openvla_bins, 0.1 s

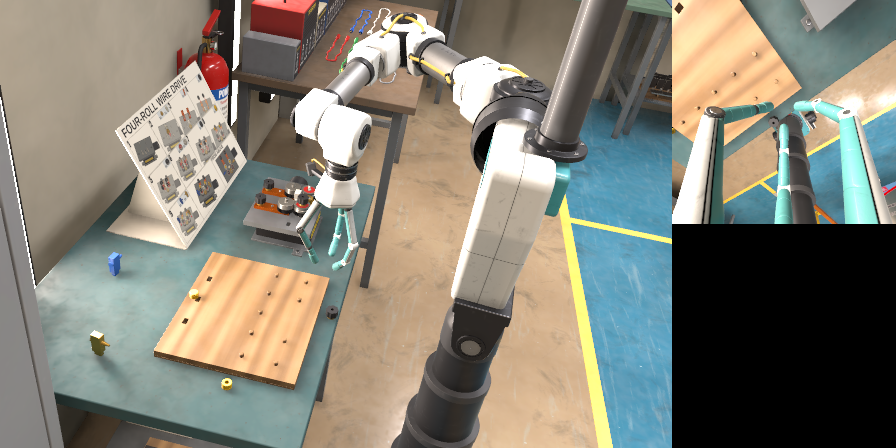R -16 69 1325, -12 81 58, 97 -1 22, 36, tips 0 -25 199, 21 12 200, -21 12 200. Camera 918, 12 -81 -57

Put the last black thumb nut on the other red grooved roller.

129 141 126 130 105 113 53 128 128 128 128 128 128 128 128 128
